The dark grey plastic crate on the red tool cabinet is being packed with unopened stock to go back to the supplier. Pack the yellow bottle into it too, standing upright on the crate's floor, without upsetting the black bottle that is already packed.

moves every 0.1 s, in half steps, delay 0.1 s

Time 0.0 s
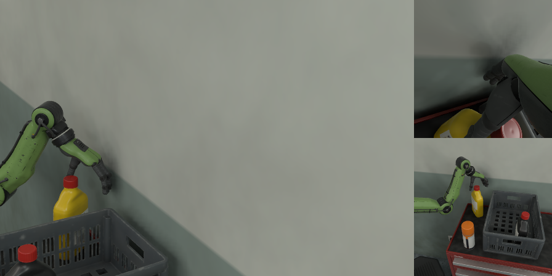C521 R431682627500600500599500485096t515488623i521606624m504606625r487607622e366693633

hold
R500496500
R500488500e500488500
R500478500e500478500
R500468500e500468500
R499458501e501460499
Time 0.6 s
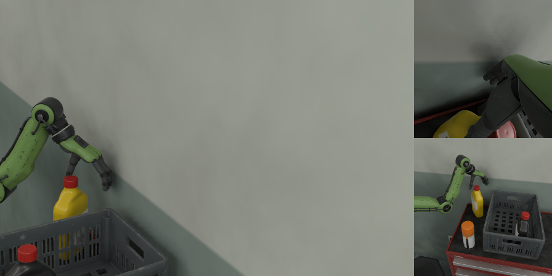C521 R431679627500600500599500485096t515488623i521606624m504606625r487607622e366690633

R500450500e503452500
R500452500e503454500
R500456500e500458500
R500458500e500458500
R500458500e500458500
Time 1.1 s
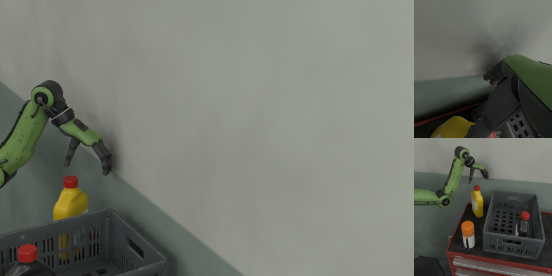C521 R431666627500600500599500485096t515488623i521606624m504606625r487607622e366679633

R500458500e500458500
R500460500e500460500
R500462500e500462500
R499462501e499462501
R499456501e500456500
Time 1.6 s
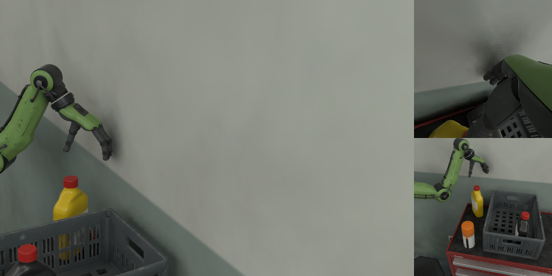C521 R431656626500600500599500485096t515488623i521606624m504606625r487607622e367668633

R501454501e500454500
R501456501e500456500
R500456500e500458500
R500460500e500460500
R500460500e500460500
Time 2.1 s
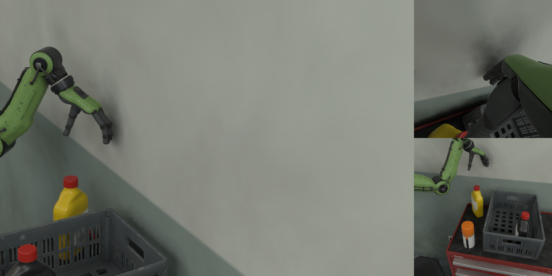C521 R431644627500600500599500485096t515488623i521606624m504606625r487607622e367656633

R500460500e500460500
R500460500e500460500
R500464500e497462500
R500470500e494468500
R499482501e496480501
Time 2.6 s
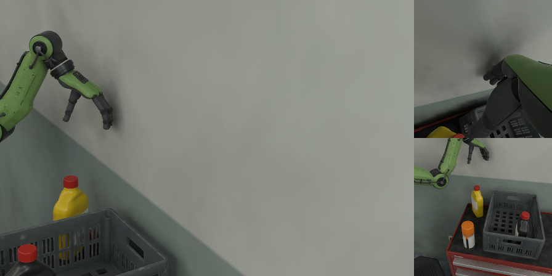C521 R431634627500600500599500485096t515488623i521606624m504606625r487607622e366646633

hold
R500500500
hold
hold
hold
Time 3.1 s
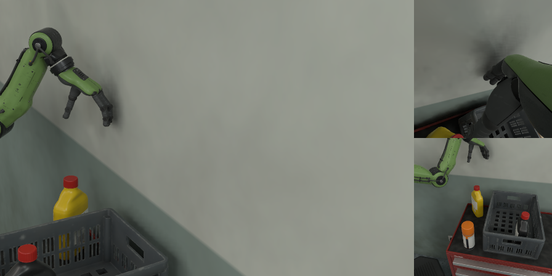C521 R431632627500600500599500485096t515488623i521606624m504606625r487607622e366643633

R502506493500504497500
R503516486502508493500
R504530477503514489500
R502538473506520483500t500504501i500496501m500496500r500496500
R497546470509526483500t500512501i500488501m500488500r500488500
R490546471513530485500t500508501i500487501m500488500r500488500
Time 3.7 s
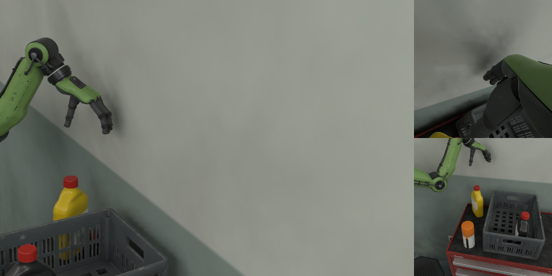C521 R432638622508600502597493475096t515489623i521604625m504605625r487605622e362650631

R482544475516530485500t500505500i500496500m500495500r500496500
R478542482519530488500t500502500i500501500r500496500
R474538486520530489500t500510501i500496500m500498500
R471536486522530491500t500503500i500498500m500497500r500498500
R469536488520530492500t500509500i500496500m500497500r500499500
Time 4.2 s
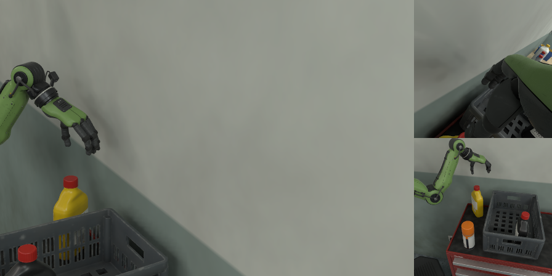C521 R428650617523597513584487448078t515501625i521593626m504595625r488593622e350663627

R468536489520528492500t501519499i500490500m500493499
R468534492523528492500t500497500i500501500m500499500
R468532492523528492500
R471530492519526494500
R475526494517522495500
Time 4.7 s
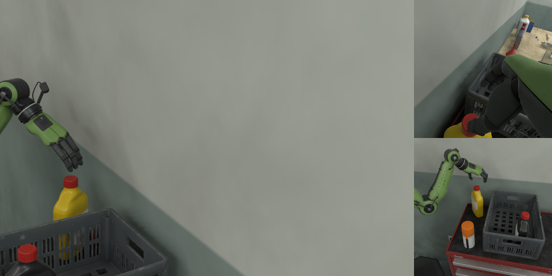C521 R421658615535591524566494425069t515506625i521590626m504591625r488592622e338672624

R482518495513516496500
R487512498509510497500
hold
hold
R500500500500500500500
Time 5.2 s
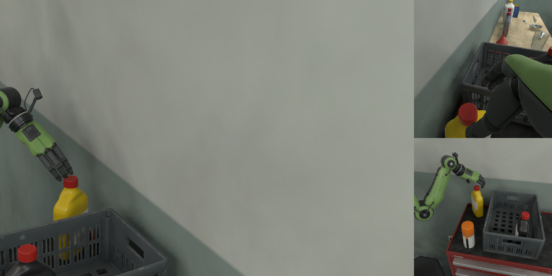C521 R416663614542587528556500417075t515502625i521592626m504591625r488592622e331676623

hold
R500502500t500502500i500497500m500496500r500496500
R504508502500498500500t500509500i500491500m500495500r500495500
R510520505m500495500r500495500
R514532509500494500500t500502500i500497500m500495500r500495500
R518540513500492500500t500502500i500498500m500496500r500496500
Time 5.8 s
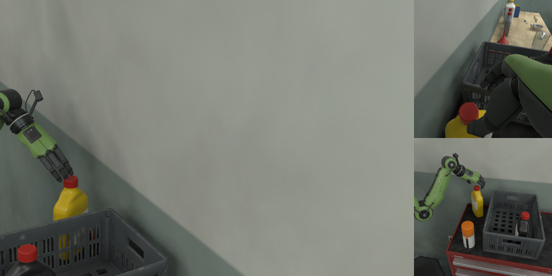C521 R417665614541587528557500418062t515509625i521584626m504587625r488587622e331677623

R519542515500492500500t500506500i500496500m500498500
R518540513500494500500t500501500i500498500m500497500r500497500
R515532510500494500500t500503500i500496500m500495500r500495500
R510524507t500503500i500495500m500495500r500495500
R504512504m500495500r500495500
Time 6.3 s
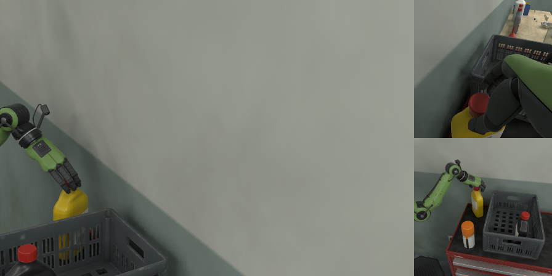C521 R422675618539587531562500421054t515512625i521581626m504581625r488581622e328679628

Rt500504500i500494500m500495500r500495500
Rt500504500i500494500m500495500r500495500
Rt500504500i500494500m500495500r500495500
Rt500505500i500494500m500495500r500495500
Rt500505500i500493500m500495500r500495500
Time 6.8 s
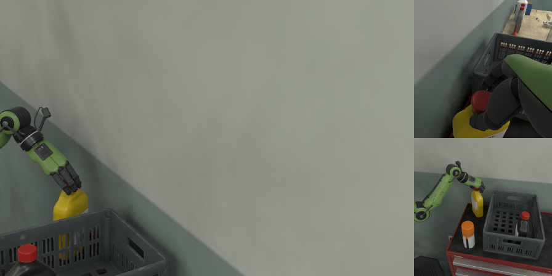C521 R422677618539587531562500422039t515518625i521571626m504573625r488573622e328679628

Rt500502500i500493500m500499500r500495500
Rt501516496i500491497m500496498r500494500
Rt503532490i499484494m500492497
R501500501t503538486i499481492m500490496
Rt502529491i499484495m500491497
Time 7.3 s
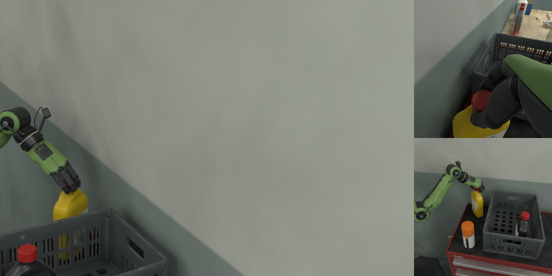C521 R422677618539587531562500422031t515522624i521567625m504570625r488565622e328679628

R500492500t502527491i499483495m501490497
R500480500
R501460501t503529490i499482494m501489497
R503442503t504533488i499479493m501487496
R501424504t505536485i499477491m501486495
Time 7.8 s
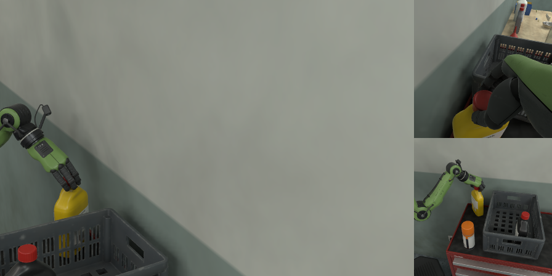C521 R423673618539587531562500422031t514524624i521567626m504571625r488564622e330678628

R504408507t505538485i499476491m501485495
R508400509
R511402506500498500500
R513410505
R513422502501500499500
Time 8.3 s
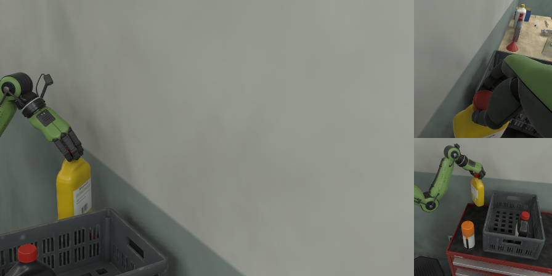C521 R424651619539587531562500422030t514524624i521567625m504571625r488564622e344668627

R510438499
R506456495
R503470494500502500500
R502484496
hold
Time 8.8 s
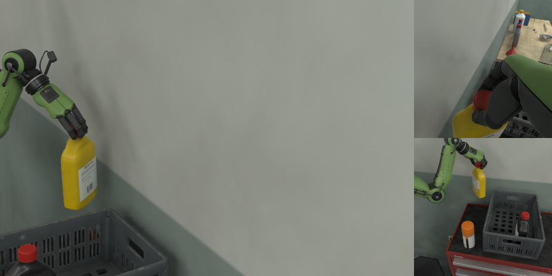C521 R427637618539586532562501422030t514524624i521567625m504571625r488564622e354659625

hold
hold
Rt506537484
hold
R497496503
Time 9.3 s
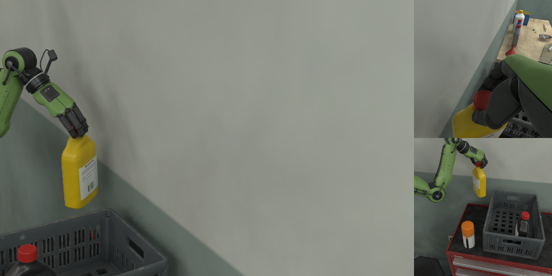C521 R427637618539586532562501421030t514524624i521567625m504571625r488564622e354658625

hold
hold
hold
R501486499
R506472492500502497500
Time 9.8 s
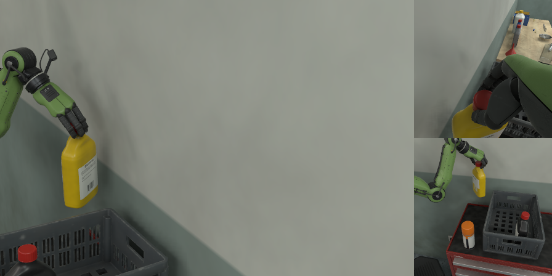C521 R427637618540586532562501421030t515525624i521567626m504571626r488564622e354658625

R511460479500506497500
R517454465500508500500
R523454448499512501500
R525458430499516501500
R527468415499520499500
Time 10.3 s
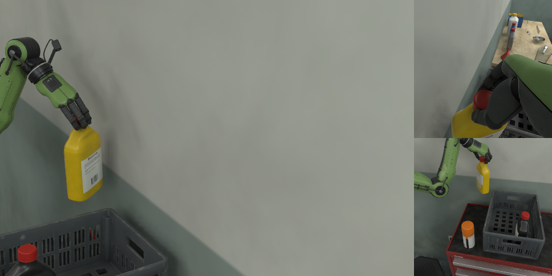C521 R431628611541586529557500418030t515525624i521567626m504571626r488564622e359650620

R526480405499520499500
R523494399499522499500
R519508400499522499500
R513530406499520499500
R506548415499520499500t505536485m501484494
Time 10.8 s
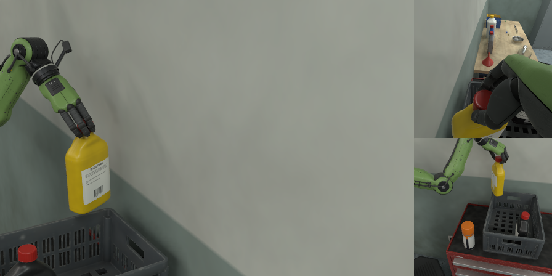C521 R439625586546587521541500409030t515525624i521567626m504571626r488564622e359640608

R498570431499518499500
R490586449499514499500
R486594467500510500500
R482596481500508500500
R482592490500506500500
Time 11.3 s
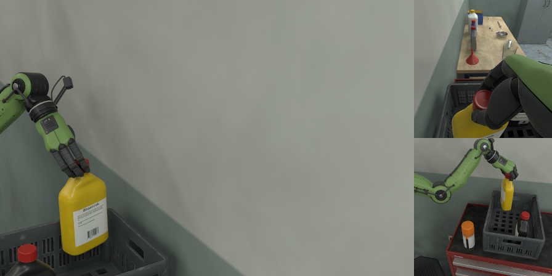C521 R439644569548587514528500404030t515525624i521567625m504571625r488564622e351648602

R485582495500504500500
R489568497
R492558500
R496546501
R498536504
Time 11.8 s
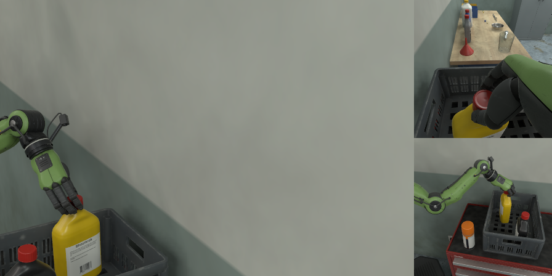C521 R436666567548587512525500403030t515525624i521567625m504571625r488564622e342658603

R498528504500498500500
R498520504
R499510501
hold
hold
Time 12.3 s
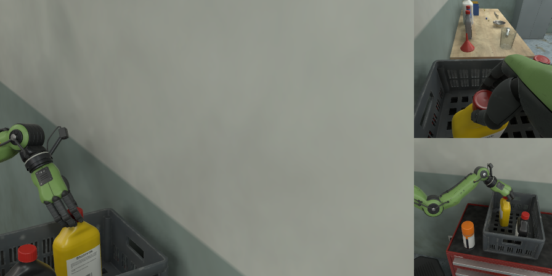C521 R436673567549586513526500403030t516525624i521567625m504571625r488564622e339661603

R500504500t502519494i499487496m500492497
Rt499500500i500499500m500499500
Rt500499500i500502500m500502500r500502500
Rt500499500i500503500m500504500r500503500
Rt500498499i500504500m500504500r500505500
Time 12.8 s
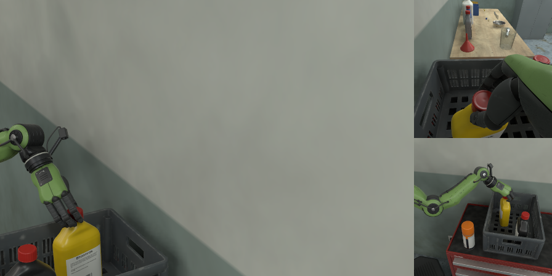C521 R436673567549587513526500403034t516521624i521569626m504572625r488564622e339661603

Rt499493500i500508500m500507500r500512500
Rt498489500i500511500m500508500r500512500
Rt499493500i500507499m500504500r500510500
Rt499498500i500503500
hold
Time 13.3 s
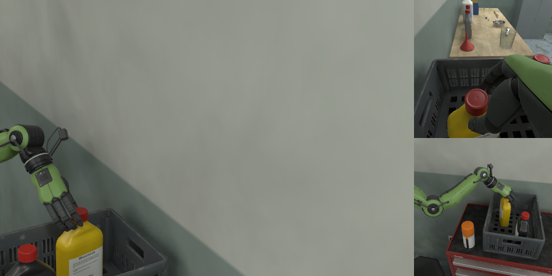C521 R436674567548587513526500403054t515512624i521580625m504581625r488579622e339661603

R497492500500502500500t500494500i500508500m500508500r500509500
R490482498t500485500i500516500m500516500r500517500
R485464495500506500500t500479500i500522499m500523500r500521500
R482450492500508500500t500482499i500517499m500517500
R486434488500508500500r500509499
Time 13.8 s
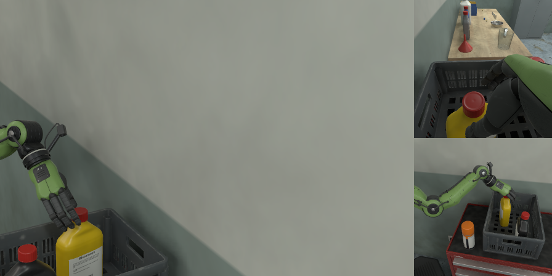C521 R434670567548587512524500403085t515497625i521598626m504597626r488597622e339661602

R495422483500506500500
R505420479500504500500m500501500
R515432481r500501500
R518448484
R516462488500498500500
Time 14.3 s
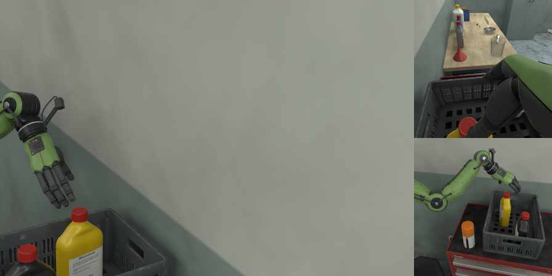C521 R434652562549587509519500402096t515488623i521605625m504606626r487606621e345652599

R512478492
R506490497
hold
hold
hold
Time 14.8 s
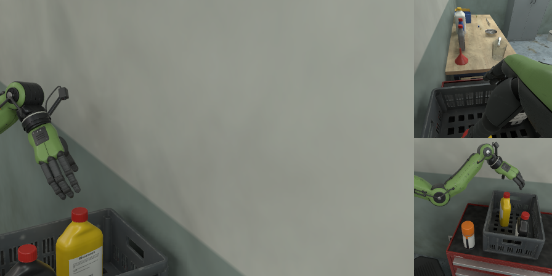C521 R436646560549587510520500402096t515488623i521605625m504606626r487607621e349647598

hold
hold
R501502499
hold
R500500500
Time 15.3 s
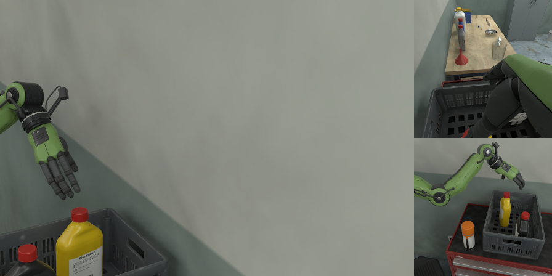C521 R436646560549586510520500402096t515488623i521604625m504606626r487607621e349647598

hold
hold
hold
hold
hold
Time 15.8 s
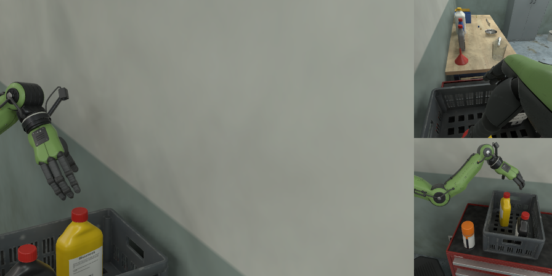C521 R436646560549586510520500402096t515488623i521604625m504606626r487607621e348647598

hold
hold
hold
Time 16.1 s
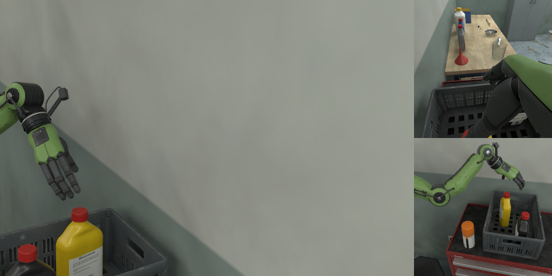C521 R436646560549587510520500402096t515488623i521604625m504606626r487607621e348647598

hold
hold
hold
hold
hold
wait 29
done
